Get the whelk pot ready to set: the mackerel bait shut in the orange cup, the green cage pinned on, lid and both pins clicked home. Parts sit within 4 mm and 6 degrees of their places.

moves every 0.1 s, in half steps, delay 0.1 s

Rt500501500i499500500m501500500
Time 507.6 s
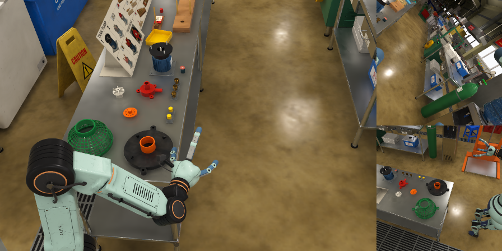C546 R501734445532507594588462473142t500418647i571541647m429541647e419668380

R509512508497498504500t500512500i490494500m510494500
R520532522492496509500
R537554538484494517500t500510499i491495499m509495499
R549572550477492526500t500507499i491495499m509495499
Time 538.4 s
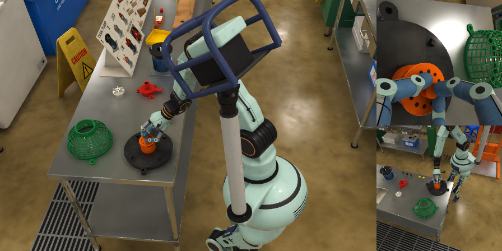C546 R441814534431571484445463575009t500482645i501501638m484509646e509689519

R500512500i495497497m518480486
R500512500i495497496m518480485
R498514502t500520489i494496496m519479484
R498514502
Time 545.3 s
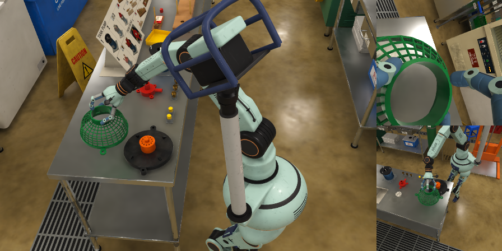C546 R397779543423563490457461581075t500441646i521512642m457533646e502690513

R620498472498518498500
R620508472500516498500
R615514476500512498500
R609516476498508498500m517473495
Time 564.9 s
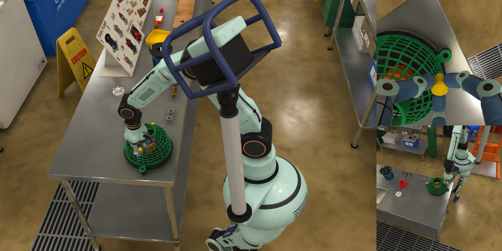C546 R439805504502600501408502460015t500485645i514507645m485508645e502684494

R499562496t500517491m524487483
R502530500
R502510500
hold
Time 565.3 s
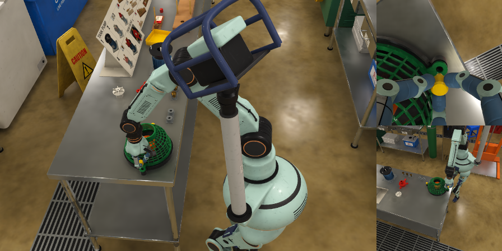C546 R438819502501600501408501461015t500485645i514507645m486508645e494690494

hold
R500504500i476487483m524487484
R500508500
R500510500
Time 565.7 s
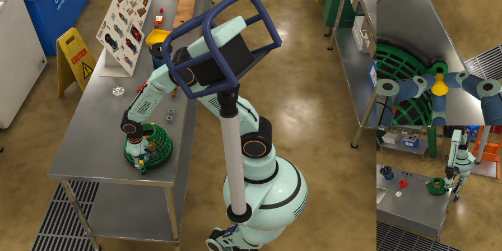C546 R438819502501600501408501461015t500485645i514507645m486508645e494690494

R500512500
R500514500
R500514500
R500514500
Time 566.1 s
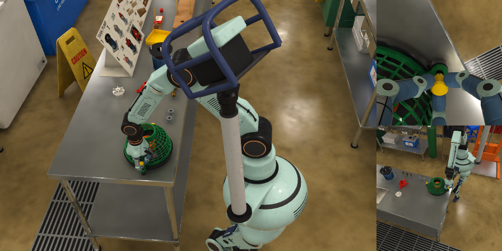C546 R438822502501600501408501461015t500485645i514507645m486508645e493691495

R500512500
R500508500
R500506500
R500508500
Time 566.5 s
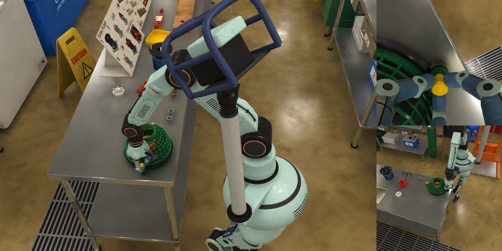C546 R438824502501600501408501461015t500485645i514507645m486508645e491692495

R500508500
R500508500
R500508500
R500510500
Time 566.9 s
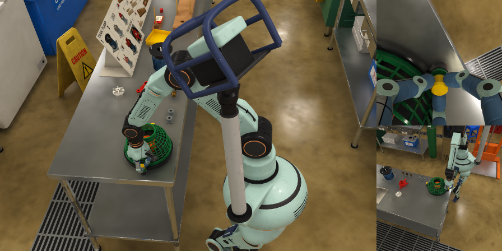C546 R439826502501600501408501461015t500485645i514507645m486508645e490693495

R500510500
R498510500
R498510500
R500512500
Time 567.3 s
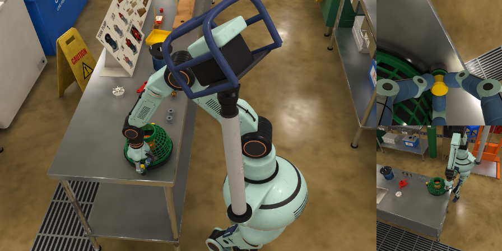C546 R439826502501600501408501461015t500485645i514506645m486508645e490694495

hold
hold
hold
hold
R500510500
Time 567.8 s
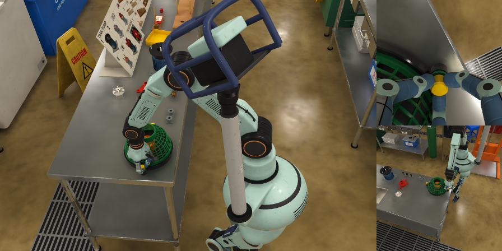C546 R439827502501600501408501461015t500485645i514506645m486508645e490694495

hold
R500512502
hold
R498512500
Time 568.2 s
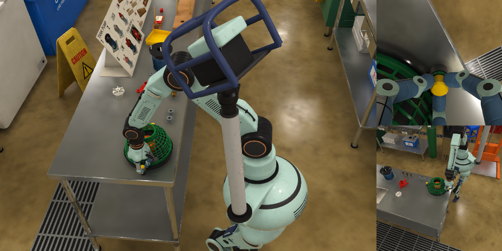C546 R439828502501600501408501461015t500485645i514506645m486508645e489694495

hold
hold
R498514502
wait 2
R500506500
R500500500
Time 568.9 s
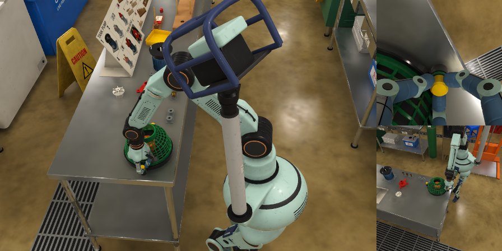C546 R439828502501600501408501461015t500485645i514506645m486508645e489694495

R498496502
R498494502
hold
hold
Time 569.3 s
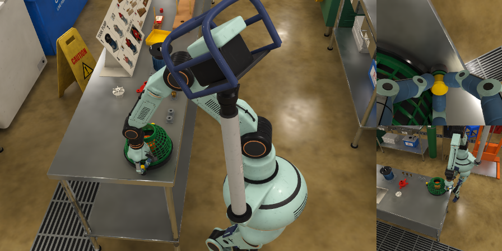C546 R439827502501600501408501461015t500485645i514506645m486508645e490694495

R500498500t500509495i487493493m512493493
Rt500501500i499500500m501500500
Rt500498500i502501500m498501500
Rt500496500i503502500m497502500
Rt500492500i506504500m493504500
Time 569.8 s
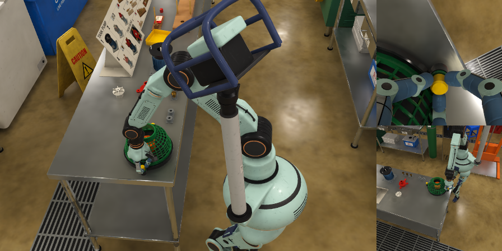C546 R439827502501600501408501461020t500482646i517507646m484509646e490694495

R500498500t500492501i507505501m493504501
R500484500t500494501i505505501
R500466498498502502500
R500452492489508504500
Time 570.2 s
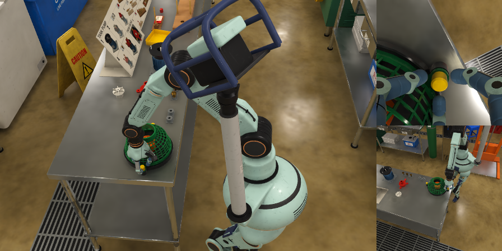C546 R439825502501600500408501461036t500474646i523512646m478513646e491693495

R499446484480516508500t500499500
R498442477471526513500
R499440473464530515500
R499442471462532515500
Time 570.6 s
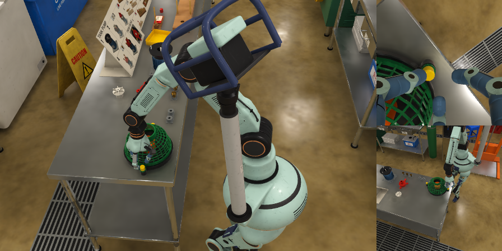C546 R438812497492599485404488476037t500473646i523513646m477513646e499686496

R498444471462532517500
R498446471462532517500
R498444469462532517500
R498440467462532515500
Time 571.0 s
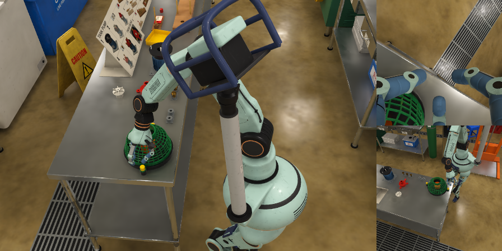C546 R437800490473589463404473505037t500473646i523513646m477513646e509680497

R497438463465530513500
R496444467478518510500
R497456473491506504500
R499476484
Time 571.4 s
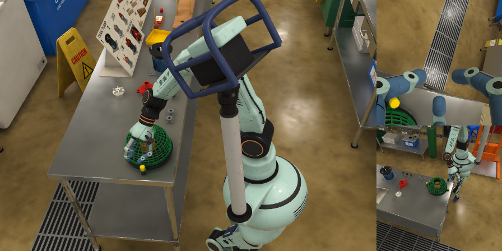C546 R436787483459578453409468527037t500473646i523513646m477513646e519675495

R499492494
hold
hold
hold
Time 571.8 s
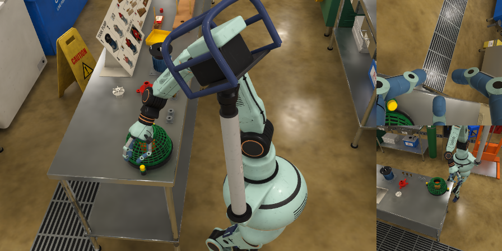C546 R436785481459577452409469528037t500473646i523513646m477513646e521674494

hold
hold
hold
hold
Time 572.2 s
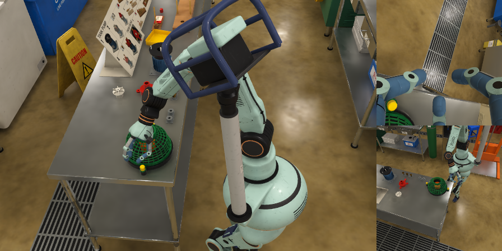C546 R436785481459577452409469528037t500473646i523513646m477513646e521674494

hold
hold
hold
hold
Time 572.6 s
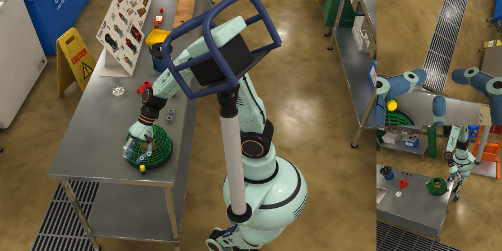C546 R436785481459577452409469528037t500473646i523513646m477513646e521674494

done
